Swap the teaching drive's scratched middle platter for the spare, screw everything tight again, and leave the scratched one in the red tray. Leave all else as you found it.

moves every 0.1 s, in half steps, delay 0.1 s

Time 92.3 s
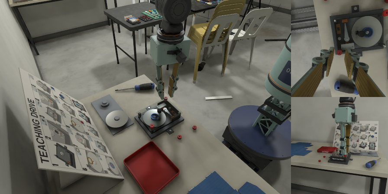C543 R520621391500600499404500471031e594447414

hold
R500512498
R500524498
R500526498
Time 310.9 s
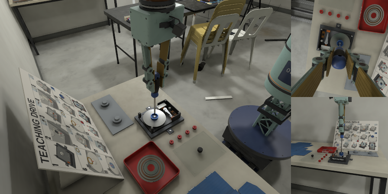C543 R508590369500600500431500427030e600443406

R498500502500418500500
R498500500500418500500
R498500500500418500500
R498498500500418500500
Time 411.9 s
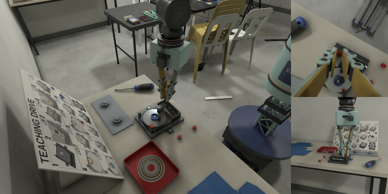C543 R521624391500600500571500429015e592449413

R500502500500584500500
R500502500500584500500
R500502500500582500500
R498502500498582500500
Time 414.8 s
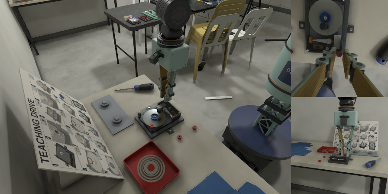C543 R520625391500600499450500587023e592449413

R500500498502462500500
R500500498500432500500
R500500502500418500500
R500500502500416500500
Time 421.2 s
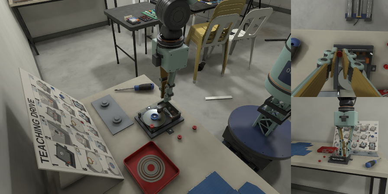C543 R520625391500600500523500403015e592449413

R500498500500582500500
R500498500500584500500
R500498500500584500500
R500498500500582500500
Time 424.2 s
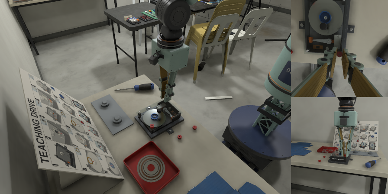C543 R520625391500600500450500587020e592449413

hold
R500502500500482500500
R500500500500448500500
R502500500500424500500
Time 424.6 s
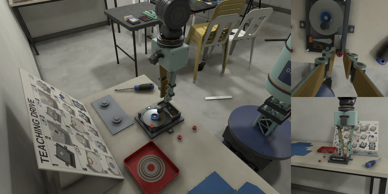C543 R520625391500600500442500581023e592449413

R500500500500416500500
R500500500500418500500
R500500500500418500500
R500500500500416500500
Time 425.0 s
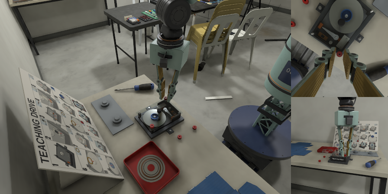C543 R520625391500600500406500533023e592449413

R500500500500416500500
R500502500500416500500
R500500500500418500500
R500500500500418500500
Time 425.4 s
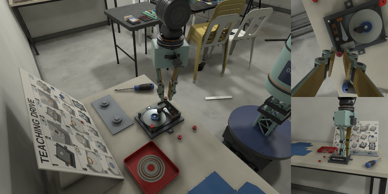C543 R521625391500600500404500472023e592449413

R500500500500416500500
R500500500500416500500
R500500500500418500500
R500500500500418500500
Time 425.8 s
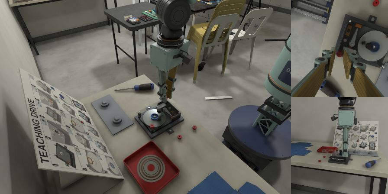C543 R520625391500600500438500421023e592449413

R500500500500416500500
R500500500500416500500
R500500500500418500500
R500500500500418500500
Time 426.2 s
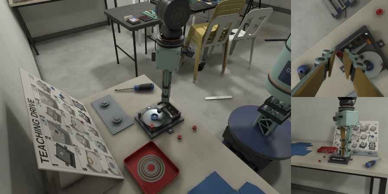C543 R520625391500600500495500400023e592449413

R500500500500416500500
R500500500500416500500
R500500500500416500500
R500500500500416502500
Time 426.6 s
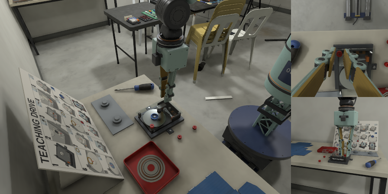C543 R520625391500600500554500416023e592449413

R500500500500418502500
R500500500500418500500
R500500500502416500500
R500500500502416500500
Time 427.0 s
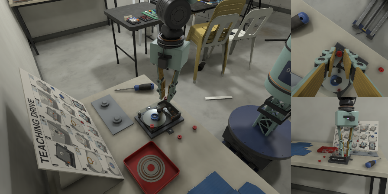C543 R520625391500600500593500463023e592449413

R500500500500418500500
R500500500500418500500
R500500500500418500500
R500500500500416500500
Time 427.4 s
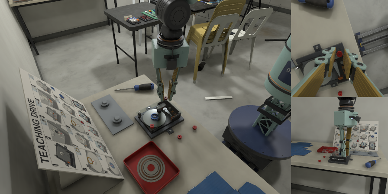C543 R521625390500600500595500531023e592449413

R500500500500416500500
R500500500500418500500
R500500500500418500500
R500500500500416500500
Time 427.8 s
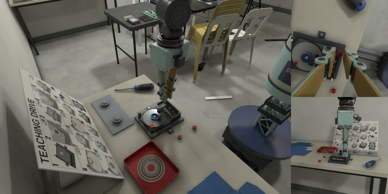C543 R520625391500600500565500576023e592449413

R500500500500416500500
R500500500500416500500
R500500500500418500485
R500500500500442500500
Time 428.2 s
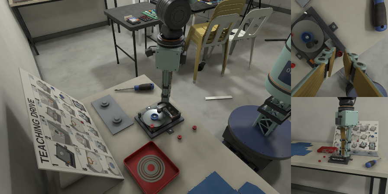C543 R520625391500600500501500600022e592449413

hold
R500500500500496500500
hold
R500500500500526500500
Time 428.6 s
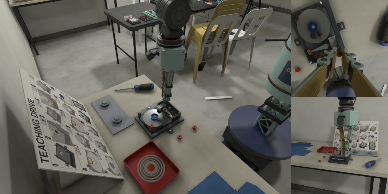C543 R521625391500600500490500599015e592449413

R500500500500558500500
R500500500500578500500
R500500500500584500500
R500500500500584500500
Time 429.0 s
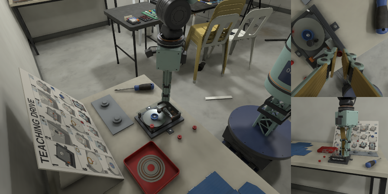C543 R520625391500600500533500594015e592449413

R500500500500582500500
R500500500500582500500
R500500500500584500500
R500500500500584500500
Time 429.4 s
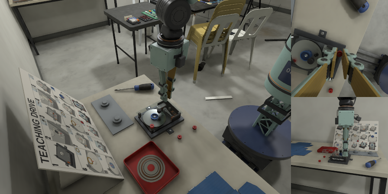C543 R520625391500600500581500558015e592449413

R500500500500582500500
R500500500500584500500
R500500500500584500500
R500500500500584500500
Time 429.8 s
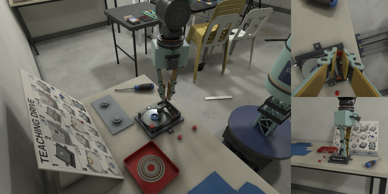C543 R520625391500600500600500499015e592449413

R500500500500582500500
R500500500500582500500
R500500500500584500500
R500500500500584500500
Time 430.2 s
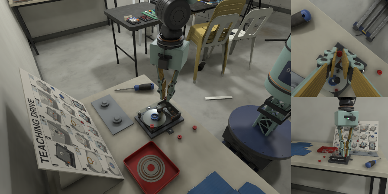C543 R520625391500600500581500442015e592449413

R502500500500582500500
R502500500500582500500
R502500500500584500500
R502500500500584500500
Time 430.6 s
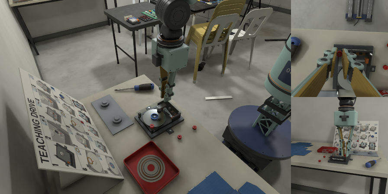C543 R520625391500600500532500405015e592449413

R502500500500584500500
R502500500500582500500
R502500500500582500500
R502500500500584500500
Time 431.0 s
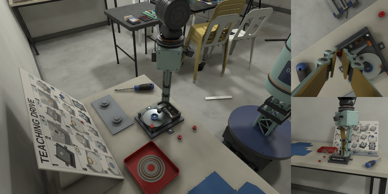C543 R520625391500600500471500404015e592449413

R502500500500584500500
R502500500500584500500
R500500500500584500500
R500500500500582500500
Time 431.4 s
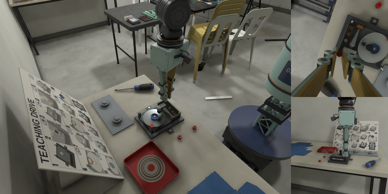C543 R520625391500600500421500439015e592449413

R500500500500582500500
R500500500500584500500
R500500500500584500500
R500500500500582500500
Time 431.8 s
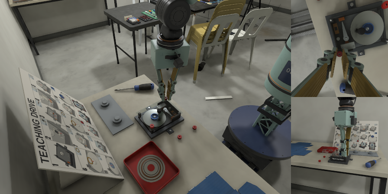C543 R520625391500600500400500504015e592449413

R500500500500582500500
R500500500500584500500
R500500500500584500500
R500500500500584500500
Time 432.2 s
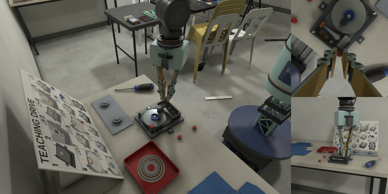C543 R520625391500600500417500555015e592449413

R500500500500580500500
R500500500500552500500
hold
hold
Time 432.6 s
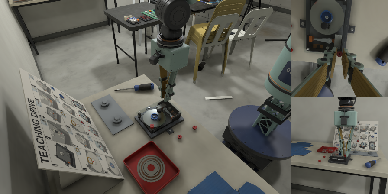C543 R520625391500600500450500587015e592449413

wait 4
R500502500
hold
hold
R500502500500500500510
R500502500500500500508
hold
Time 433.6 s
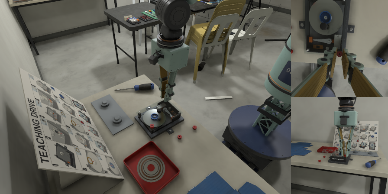C543 R520625391500600500450500587017e592449413

hold
R500498500500486502500
R500500500500452500500
R500500500500426500500
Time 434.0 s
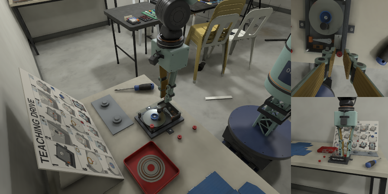C543 R521625391500600500443500582023e592449413

R500500500500418500500
R500498500500416500500
R500500500500416500500
R500502500500418500500
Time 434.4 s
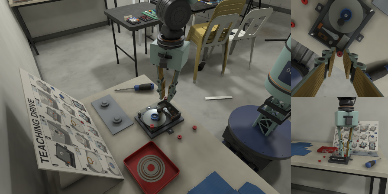C543 R520625391500600500406500534023e592449413

R500500500500418500500
R500498500500416500500
R500500500500416500500
R500500500500416500500
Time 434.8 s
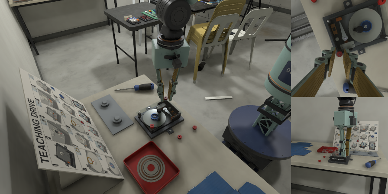C543 R521625391500600500404500473023e592449413

R500500500500418500500
R500500500500418500500
R500500500500416500500
R500500500500416500500
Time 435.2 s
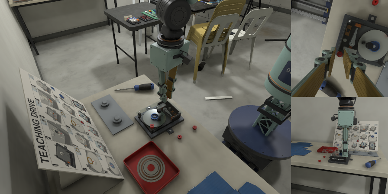C543 R521625391500600500437500423023e592449413

R500500500500418500500
R500500500500418500500
R500500500502416500500
R500500500502416500500
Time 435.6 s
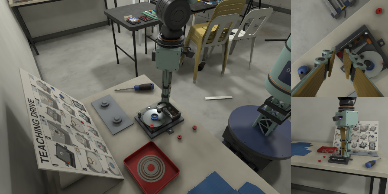C543 R521625391500600500493500400023e592449413

R500500498500416500500
R500500500500418500500
R500500500500418500500
R500500500500416500500
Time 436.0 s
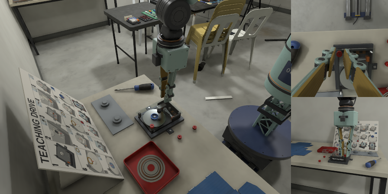C543 R521625391500600500553500415023e592449413

R500500500500416500500
R500500500500416500500
R500500500500418500500
R500500500500418500500
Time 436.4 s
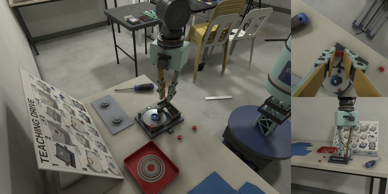C543 R521625391500600500595500469023e592449413

R500500500500416500500
R500500500500416500500
R500500500500418500500
R500500500500418500500
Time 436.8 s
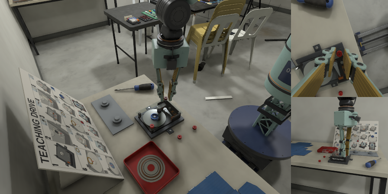C543 R521625391500600500597500523023e592449413

R500500500500416500500
R500500500500416500500
R500500500500418500500
R500500500500418500500
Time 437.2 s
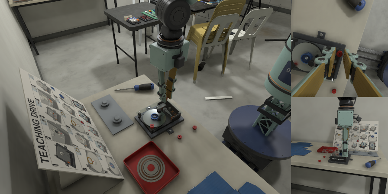C543 R520625391500600500560500580023e592449413

R500502500500416500500
R500502500500416500500
R500500500500418500485
R500498500500440500500
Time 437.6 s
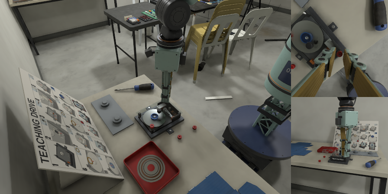C543 R520625391500600500510500599023e592449413

R500500500500472500500
R500500500
hold
R500500500500522500500
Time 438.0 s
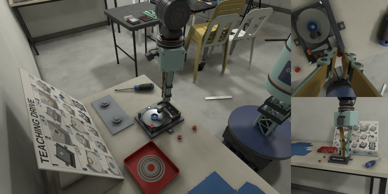C543 R520625391500600500490500600015e592449413

R500500500500554500500
R500500500500576500500
R500500500500584500500
R500500500500584500500
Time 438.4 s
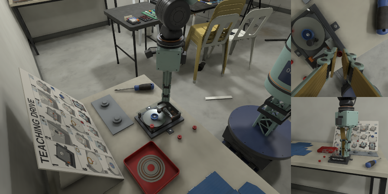C543 R520625391500600500531500595015e592449413

R500500500500582500500
R500500500500582500500
R500500500500584500500
R500500500500584500500
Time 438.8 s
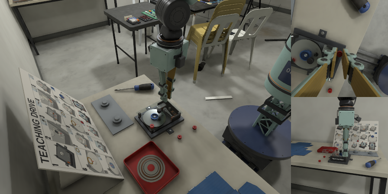C543 R520625391500600500585500553015e592449413

R500500500500584500500
R500500500500582500500
R500500500500582500500
R500500500500584500500
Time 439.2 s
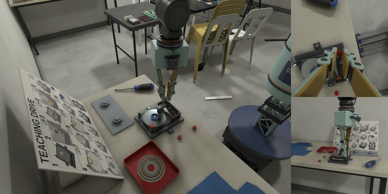C543 R520625391500600500600500494015e592449413

R500500500500584500500
R500500500500582500500
R500500500500582500500
R500500500500584500500
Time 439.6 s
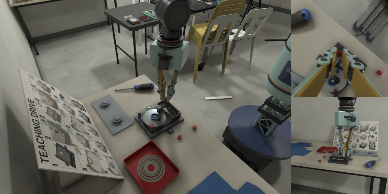C543 R520625391500600500582500443015e592449413

R502500500500584500500
R502500500500584500500
R502500500500584500500
R500500500500584500500
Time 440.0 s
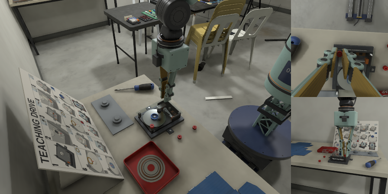C543 R520625391500600500533500406015e592449413

R500500500500582500500
R500500500500582500500
R502500500500584500500
R502500500500584500500
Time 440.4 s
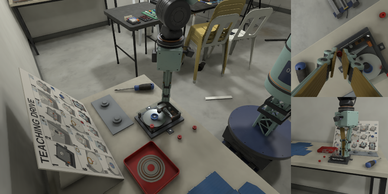C543 R520625391500600500473500404015e592449413

R500500500500584500500
R500500500500582498500
R500500500500582500500
R500500500500584500500
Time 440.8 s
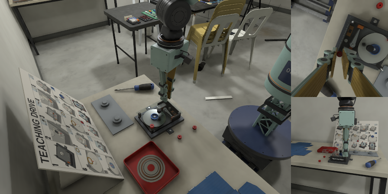C543 R520625391500600500422500437015e592449413

R500500500500584500500
R500498500498582500500
R500498500498582500500
R500498500500584500500
